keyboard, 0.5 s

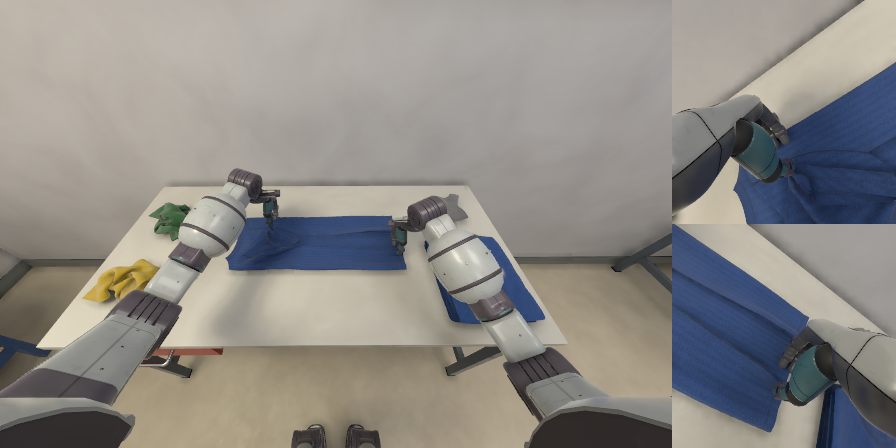R 240 704 516, 0 97 -24, -1 24 97, 29, tips 22 34 154, 30 83 155, 6 83 154. L -272 695 647, 1 97 -23, 0 -23 -97, 29, tips 21 -34 153, 30 -82 155, 6 -83 155. Base. Head 0 48. Camera 1543, 0 74 67, 100 0 0

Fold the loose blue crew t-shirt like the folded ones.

R> d6 r14 w40 i10 x1 L> a8 r18 w36 i10
